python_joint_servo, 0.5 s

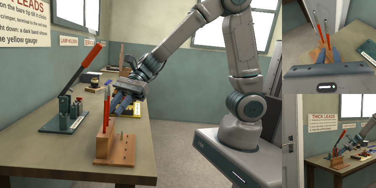R joints 22 15 3 125 86 42 -127, 567 -17 118, 64 50 -59, 62 -79 0, 22. Torso joints 386. Base. Camera 668 482 312, -33 -91 -26, -94 32 10
arm.servo_j([0.381, 0.257, 0.049, 2.185, 1.494, 0.736, -2.219])
arm.gripper.move(0.022)
torso.move(0.386)
base.move(0.000, 0.000, 0.000)

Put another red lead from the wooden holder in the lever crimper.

arm.servo_j([0.372, 0.281, 0.058, 2.176, 1.526, 0.722, -2.248])
